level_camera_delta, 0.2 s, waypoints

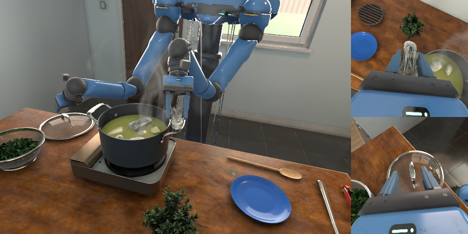R -489 465 861, -56 67 50, 67 0 75, 60. L 24 312 563, 1 76 -65, -100 2 1, 43. Camera 594, 3 49 87, 100 -6 0

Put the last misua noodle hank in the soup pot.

R500500500 L406499537504530500495
